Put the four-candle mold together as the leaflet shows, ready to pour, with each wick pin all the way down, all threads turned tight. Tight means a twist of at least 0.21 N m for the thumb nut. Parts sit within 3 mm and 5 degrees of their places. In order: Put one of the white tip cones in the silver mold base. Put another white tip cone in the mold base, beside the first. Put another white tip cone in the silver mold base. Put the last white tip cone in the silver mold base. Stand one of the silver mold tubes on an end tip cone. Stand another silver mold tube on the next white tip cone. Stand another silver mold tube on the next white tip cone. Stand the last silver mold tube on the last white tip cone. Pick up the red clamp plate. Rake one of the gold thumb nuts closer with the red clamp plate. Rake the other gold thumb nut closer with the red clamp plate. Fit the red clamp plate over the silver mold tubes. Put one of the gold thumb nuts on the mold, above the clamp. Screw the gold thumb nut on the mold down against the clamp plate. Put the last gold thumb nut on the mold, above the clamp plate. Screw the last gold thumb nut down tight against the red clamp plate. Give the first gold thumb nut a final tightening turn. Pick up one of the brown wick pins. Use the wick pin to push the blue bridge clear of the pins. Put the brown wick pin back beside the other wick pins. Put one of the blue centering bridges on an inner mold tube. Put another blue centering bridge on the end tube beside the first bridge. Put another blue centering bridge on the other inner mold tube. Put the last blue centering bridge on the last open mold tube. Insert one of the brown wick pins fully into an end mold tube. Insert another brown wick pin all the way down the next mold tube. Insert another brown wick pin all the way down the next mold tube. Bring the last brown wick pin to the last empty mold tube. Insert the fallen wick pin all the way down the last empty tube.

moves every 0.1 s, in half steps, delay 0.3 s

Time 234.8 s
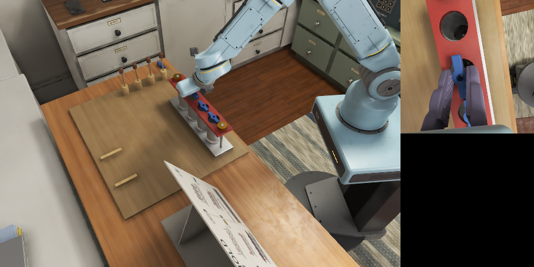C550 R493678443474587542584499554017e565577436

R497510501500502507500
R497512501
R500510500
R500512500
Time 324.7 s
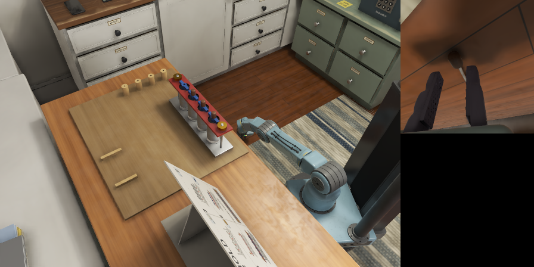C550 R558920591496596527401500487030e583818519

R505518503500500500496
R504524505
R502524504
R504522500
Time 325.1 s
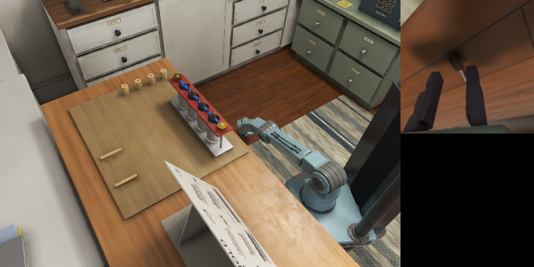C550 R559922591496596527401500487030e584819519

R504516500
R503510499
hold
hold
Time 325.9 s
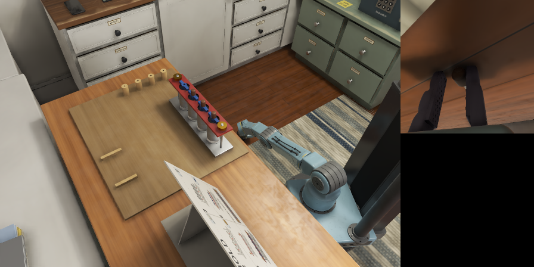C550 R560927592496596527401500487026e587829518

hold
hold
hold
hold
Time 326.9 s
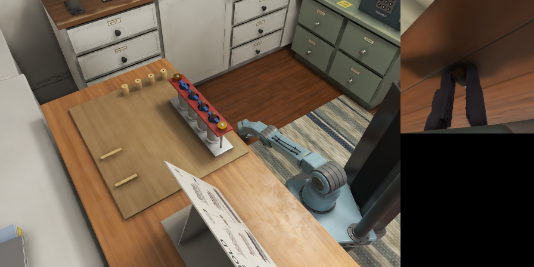C550 R560926592496596527401500487014e587826518

R500490500
hold
hold
hold
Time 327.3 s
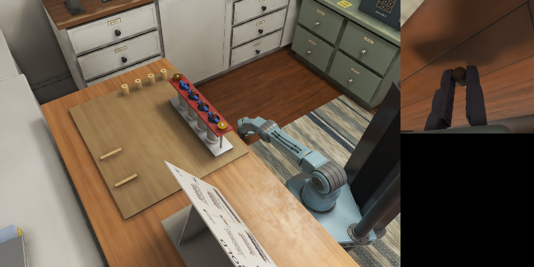C550 R560920592496596527401500487014e584818520

hold
R501496498
R501490498e499488502
R500484500e502486501
R499478502e503482499
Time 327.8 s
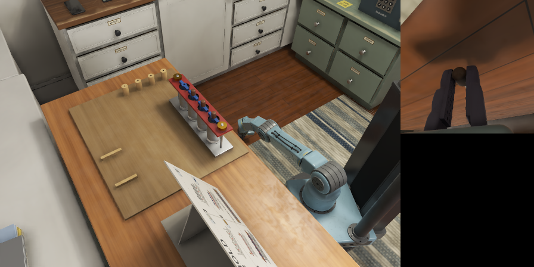C550 R560920592496596527401500487014e584817520

R500472500e500474500
R500466500e500466500
R500460500e500460500
R500454500e500454500
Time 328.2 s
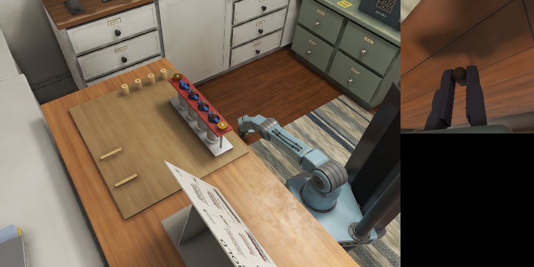C550 R560916592496596527401500487014e584814520

R500450500e499448502
R500448500e496444502
R500454500e499452502
R500462500e500462500
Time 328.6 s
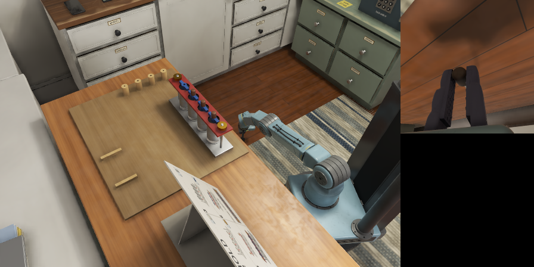C550 R560907592496596527401500487014e584805520

R500462500e500462500
R500462500e500462500
R500460500e500462500
R500458500e500460500
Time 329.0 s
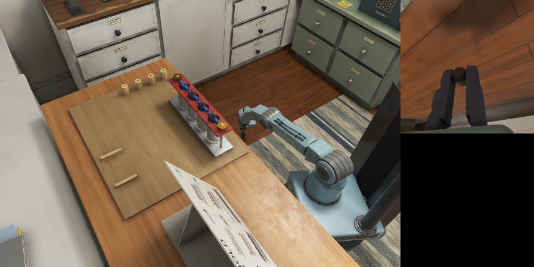C550 R560897592496596527401500487014e584794520

R500456500e500458500
R500458500e500458500
R500460500e500460500
R500458500e500456500
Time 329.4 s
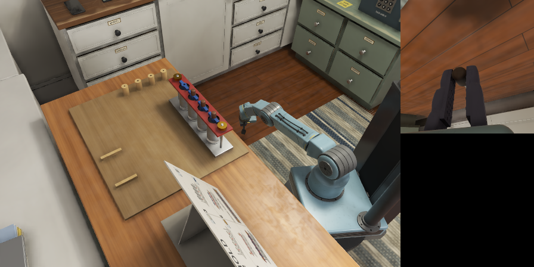C550 R560888592496596527401500487014e584785520

R500458500e500458500
R500456500e500456500
R500458500e500460500
R500458500e500458500
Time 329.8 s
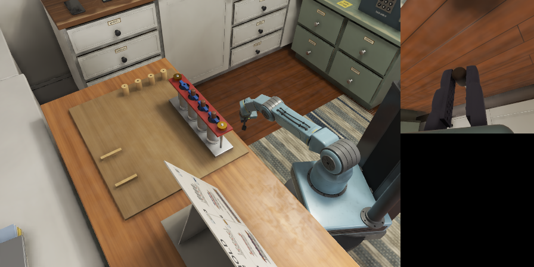C550 R560880592496596527401500487014e584776520

R500458500e500458500
R500456500e500456500
R500458500e500460500
R500458500e500458500
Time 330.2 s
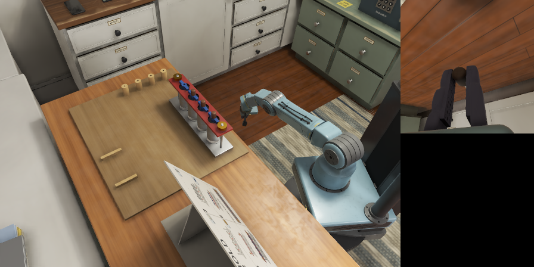C550 R560871592496596527401500487014e584766520

R500458500e500458500
R500458500e500458500
R500456500e500456500
R500456500e500456500
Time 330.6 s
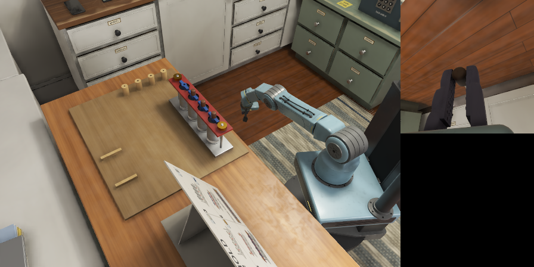C550 R560861592496596527401500487014e584757520

R500456500e500456500
R500458500e500458500
R500458500e500460500
R500458500e500458500
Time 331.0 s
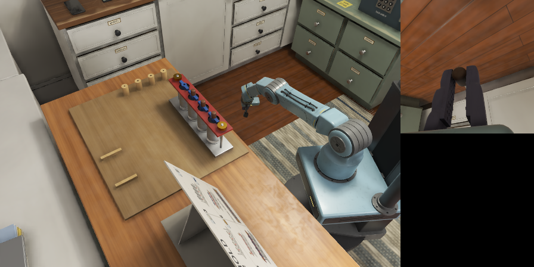C550 R560851592496596527401500487014e584747520

R500458500e500458500
R500458500e500458500
R500456500e500456500
R500456500e500456500
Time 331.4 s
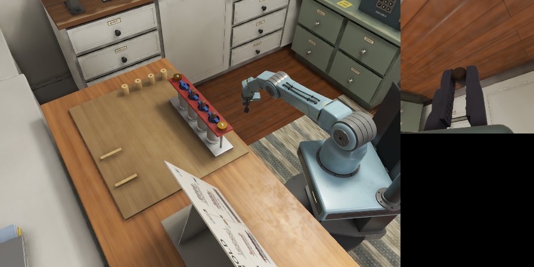C550 R560842592496596527401500487014e584738520

R500458500e500458500
R500462500e500462500
R500462500e500462500
R500466500e503468499
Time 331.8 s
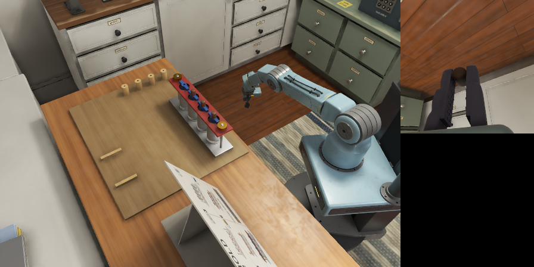C550 R560831592496596527401500487014e584728520

R500472500e504476498
R502478501e503482499
R503486499e500486500
R501492498e499490502
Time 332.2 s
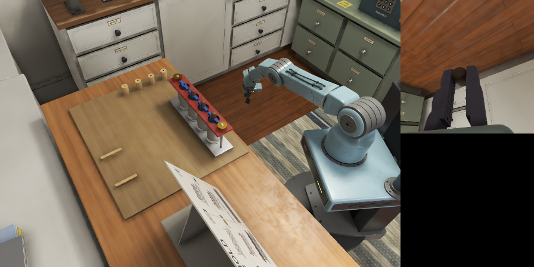C550 R560823592496596527401500487014e584720520

Re497496501
hold
hold
R498482496498502499500
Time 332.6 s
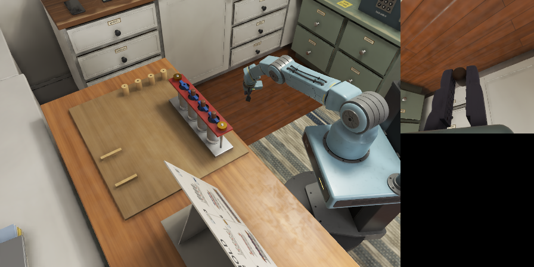C550 R560820592496596527401500487014e584717520

R495462490498504499500
R489430481496506500500
R486404474493508500500
R484384469491510499500
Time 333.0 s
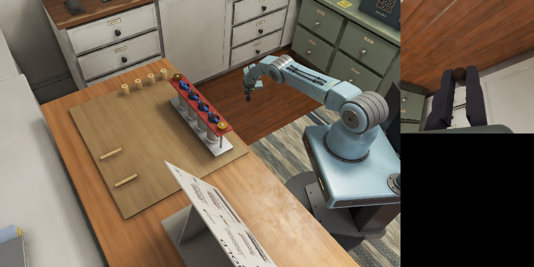C550 R560819591497596527401500487014e584716520

R484380466488510500500
R482376465490510501500
R482374465490510501500
R482376465489512498500
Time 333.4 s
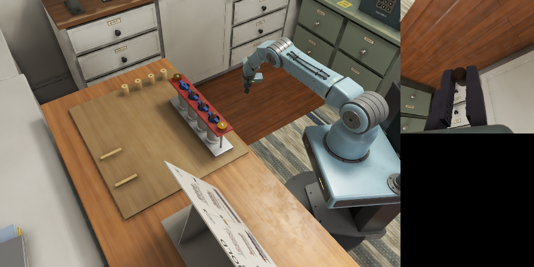C550 R557799586498597523400500493014e577692519

R483376468489512498500
R482378465490510501500e504408464
R480378464490510501500
R478376460487510501500
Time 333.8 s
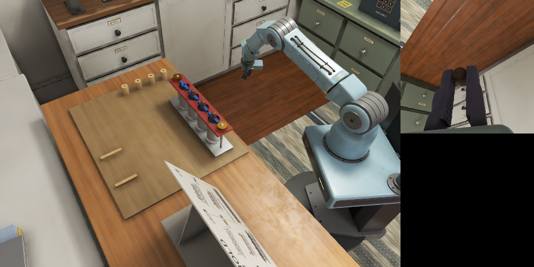C550 R554775579499599517400499500014e574667512

R475380458485510502500
R474382455485512502500
R468382449483512504500
R466386445482512505500
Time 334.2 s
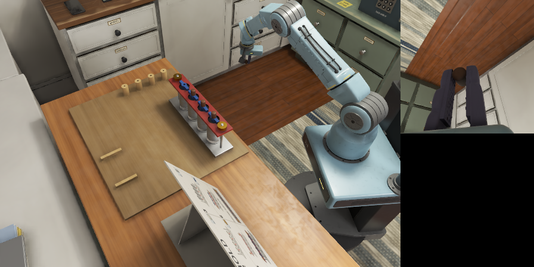C550 R550749571500600510400499509014e574648503

R466388442481512504500
R462388440480512506500
R461392439479512508500
R458390435477514507500
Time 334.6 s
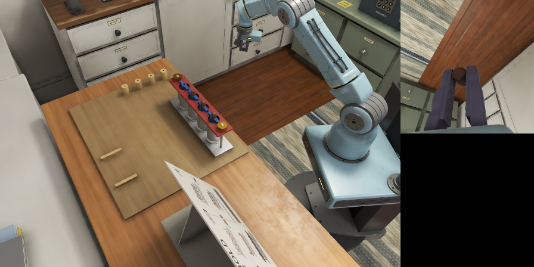C550 R543723561498600499402498518014e576634494

R458390433477514507500
R457392434479512508500
R458390435479512508500
R458392435477512507500
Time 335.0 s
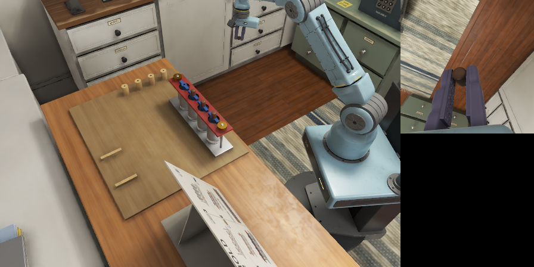C550 R535699547493598484404497527014e579625487

R458394433476512508500
R452402427475512510500
R447412419475514513500
R444426410474514514500
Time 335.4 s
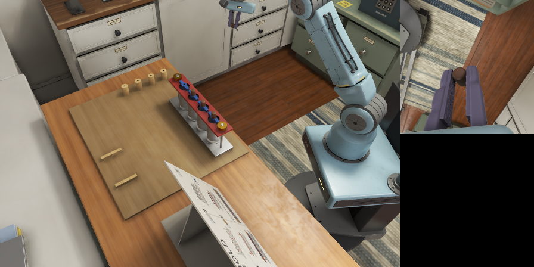C550 R525672531485593468408498538014e581620481

R441440403473514516500
R440458400472514518500
R439472399472512518500
R438480396473512521500
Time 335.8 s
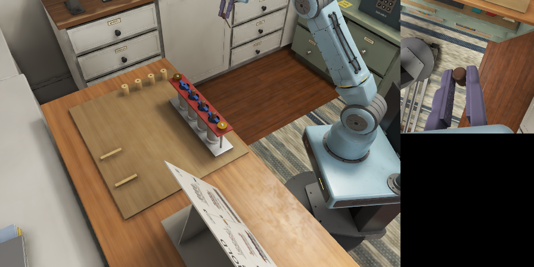C550 R515653513473584453412499548014e582616476

R439486399474512519500
R441488398474512519500
R440490400475512520500
R440488397474514522500
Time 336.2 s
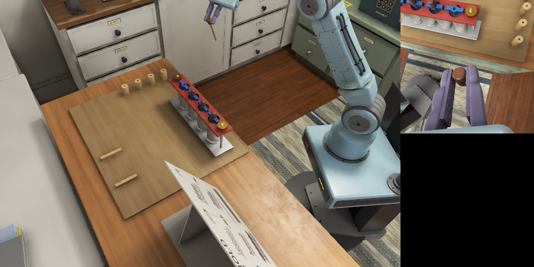C550 R503646493460571442417499555014e583611465

R441492403474514519500
R452506419479510515500
R463524439485508512500
R478532467490504508500
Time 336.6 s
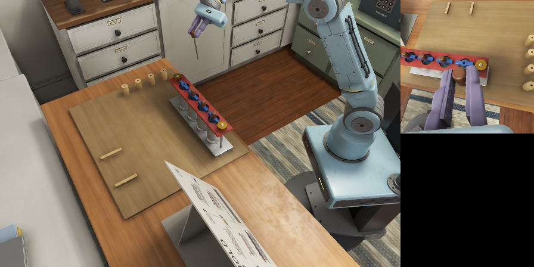C550 R490644471446552434422499563014e584607455

R492530490
R500520500
hold
hold
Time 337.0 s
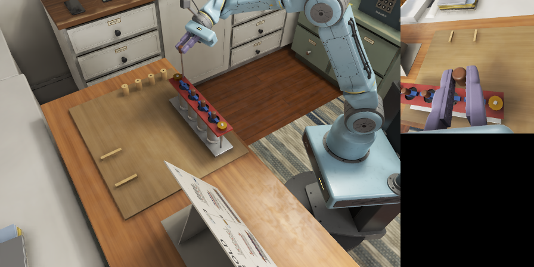C550 R481647454436535432427501569014e582607450

hold
R504504498
R506510494
R505512496
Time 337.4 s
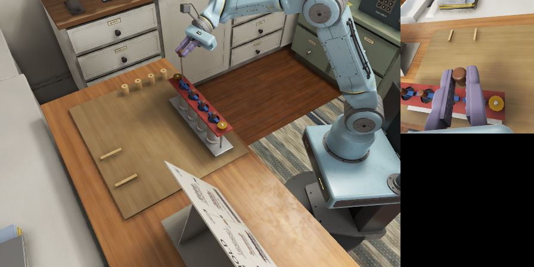C550 R481649454436535431427501568014e581607450

R501514498
R500510500
R500508500
hold
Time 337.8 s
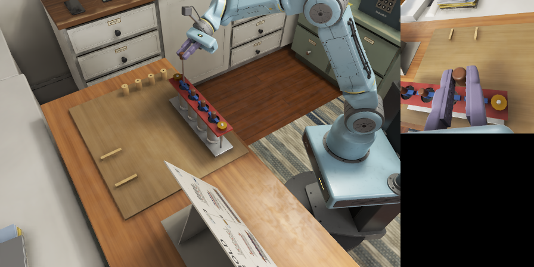C550 R481651453436535431427501568014e582607450

hold
hold
R500506500
R500514500502500501500
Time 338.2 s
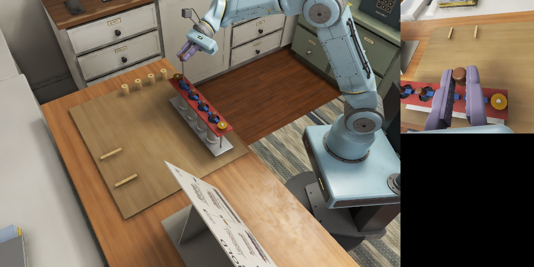C550 R481653453436535431427501568014e581607450

R500524500
R500532500
R500544500
R501552498
R500556500
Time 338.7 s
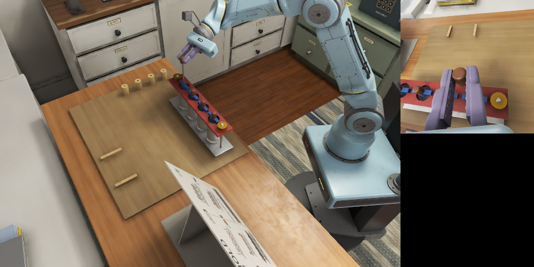C550 R481656453436535432427500568014e581608450

R502556501
R501550503
R500540500
R500528500
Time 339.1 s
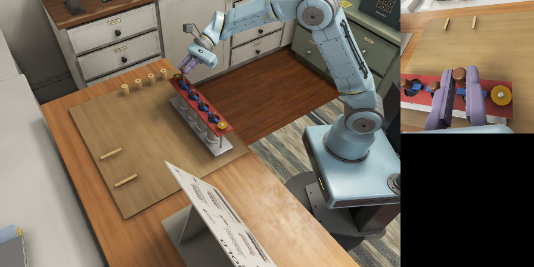C550 R482667453436535432427500568014e577610452

R500520500
R500514500
R498510499
hold
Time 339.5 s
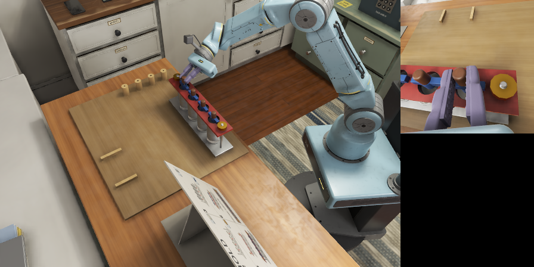C550 R482676453436535432427500569014e574613453

R500502500
hold
hold
R499500502
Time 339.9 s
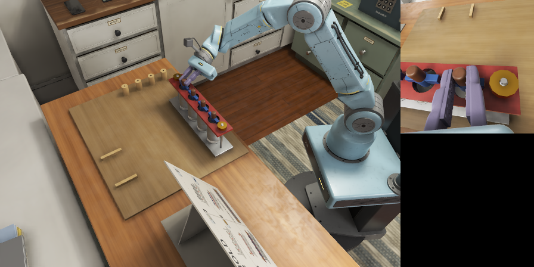C550 R481678453436535432427500568014e573614454

R501500503500500500510
R501502503500500500508
hold
hold
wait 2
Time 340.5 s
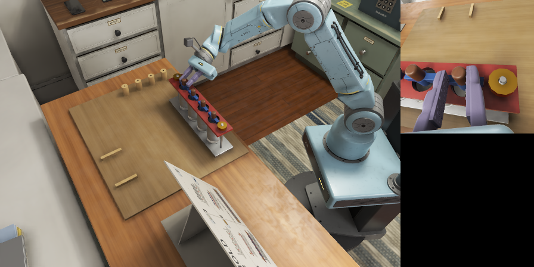C550 R482678454436535432427500568022e573614454

R497496501
R497488501
R499472502
R503452502500500500540
R512430510500500500540
R522418521500500500540
